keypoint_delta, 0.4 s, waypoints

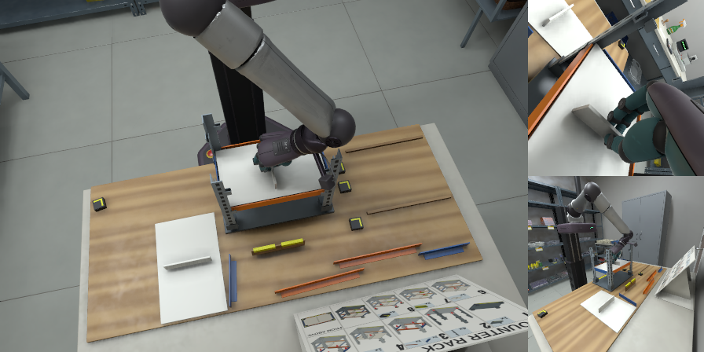R -27 826 474, -13 94 31, -98 -7 -17, 0, tips 15 39 124, 24 54 125, 6 55 125, -10 43 56, -22 42 51. Base. Camera 992, -5 88 47, 100 5 0

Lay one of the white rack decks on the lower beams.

R501511500495499499504500501t502514495i498492497m499493497r500500500l500500500
